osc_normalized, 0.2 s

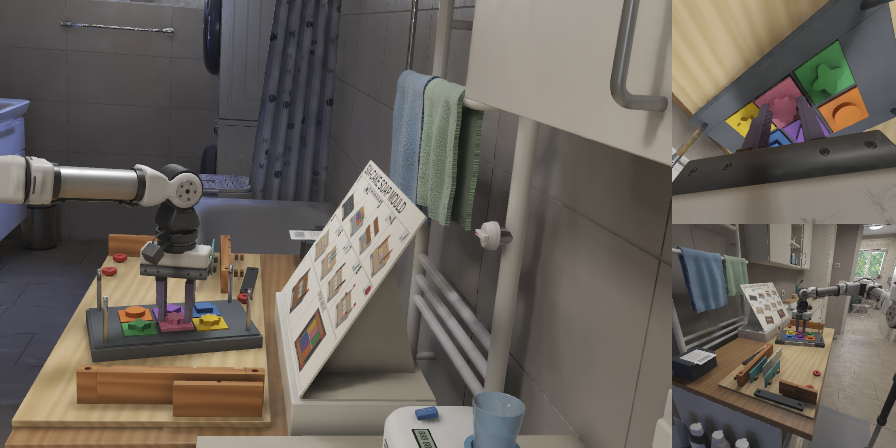R 675 -194 62, 0 1 -100, -99 15 0, 33. Camera 760 -1424 552, 14 96 -25, 99 -13 7

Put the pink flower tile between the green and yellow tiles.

[0.000, 0.001, -0.024, 0.000, 0.000, 0.000, 0.99]
